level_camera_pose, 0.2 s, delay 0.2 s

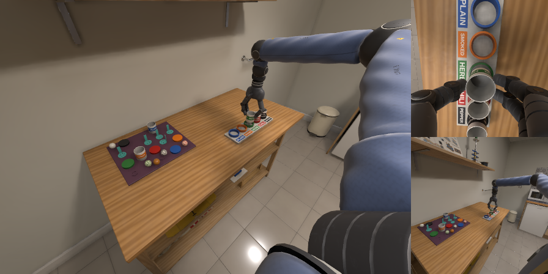R 284 524 846, 1 100 -1, -66 2 75, 44, tips 0 -33 177, 15 33 178, -15 33 178. Base. Head -24 40. Camera 627, 0 65 76, 100 0 0
R571631461501600499434502575044t500500500i500500500m500500500 B500500500 E500500

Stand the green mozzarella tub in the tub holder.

R571632461501600499434501575029t500504499i500497499m500496499
